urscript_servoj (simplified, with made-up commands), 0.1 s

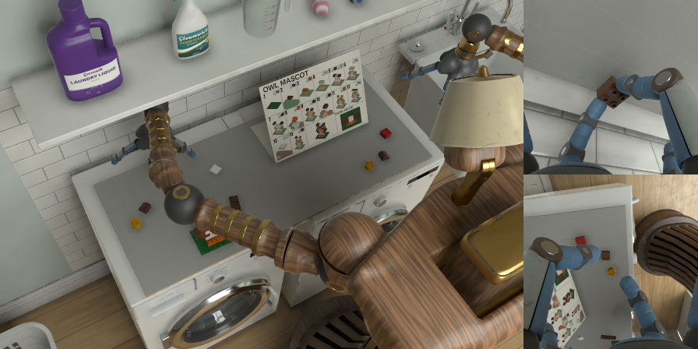R joints 90 96 -74 124 104 -100 -92, 474 -476 321, 0 0 -100, -62 79 0, 44, tips 0 -32 179, 143 0 160, 0 32 179, -145 0 158. L joints 39 81 -94 56 78 -82 3, 865 427 57, 4 12 -99, -96 29 0, 25, tips 0 23 178, 136 0 165, 0 -21 177, -137 0 165. Torso joints 344. Base. Camera -266 742 1674, 46 -32 -83, -50 -86 5
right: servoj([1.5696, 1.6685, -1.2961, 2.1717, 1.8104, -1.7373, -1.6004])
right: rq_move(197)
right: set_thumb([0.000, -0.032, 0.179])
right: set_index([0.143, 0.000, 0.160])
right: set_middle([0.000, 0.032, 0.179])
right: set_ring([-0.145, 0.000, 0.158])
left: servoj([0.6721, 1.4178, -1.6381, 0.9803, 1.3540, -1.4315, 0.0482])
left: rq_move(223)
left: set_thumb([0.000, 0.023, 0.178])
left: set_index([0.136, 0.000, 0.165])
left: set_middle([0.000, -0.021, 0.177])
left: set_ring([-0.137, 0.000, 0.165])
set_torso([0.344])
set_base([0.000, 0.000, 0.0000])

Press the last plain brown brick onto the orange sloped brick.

right: servoj([1.5702, 1.6689, -1.2952, 2.1727, 1.8110, -1.7374, -1.5999])
right: rq_move(198)
right: set_index([0.147, 0.000, 0.157])
right: set_ring([-0.147, 0.000, 0.158])
left: servoj([0.7459, 1.4551, -1.6264, 1.1311, 1.3661, -1.4829, 0.1147])
left: rq_move(242)
left: set_thumb([0.000, 0.002, 0.165])
left: set_index([0.128, 0.000, 0.170])
left: set_middle([0.000, 0.010, 0.158])
left: set_ring([-0.129, 0.000, 0.170])
set_base([0.000, 0.000, -0.0002])
